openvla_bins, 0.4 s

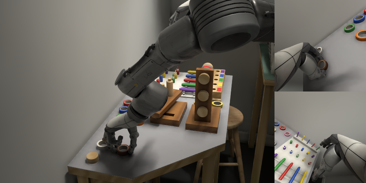R 223 -291 1342, 6 91 42, -95 -9 31, 104, tips 9 -10 133, 25 112 135, 7 113 135, -11 113 131. L -46 180 919, 5 91 42, 95 9 -31, 36, tips 14 -23 134, 26 -76 136, 7 -75 136, -11 -44 71. Base. Camera 558, -5 -91 -42

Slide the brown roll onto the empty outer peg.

128 128 128 128 128 128 255 128 128 128 128 128 128 128 128 128 128 128 128 128 120 126 128 128 128 47 128 121 126 127 133 127 128 132 127 128 128 124 128 128 128
